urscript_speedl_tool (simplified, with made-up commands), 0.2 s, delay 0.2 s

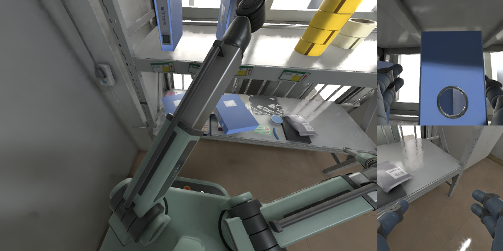R 774 521 235, 69 55 48, 66 -18 -73, 96, tips 0 -57 146, 12 56 147, -12 55 147. L 158 -28 631, 1 -43 90, 100 5 1, 113, tips 0 66 146, 12 -64 147, -12 -64 147. Camera 741, 0 79 62, 100 0 0

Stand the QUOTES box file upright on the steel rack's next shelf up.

right: speedl(in_tool([0.000, 0.000, 0.000, 0.00, 0.00, 0.00]), a=5)
right: rq_move(61)
right: set_thumb([0.000, 0.000, 0.000])
right: set_index([0.000, 0.000, 0.000])
right: set_middle([0.000, 0.000, 0.000])
left: speedl(in_tool([0.004, -0.005, -0.141, 0.00, 0.00, 0.00]), a=5)
left: rq_move(29)
left: set_thumb([0.000, 0.000, 0.000])
left: set_index([0.000, 0.000, 0.000])
left: set_middle([0.000, 0.000, 0.000])
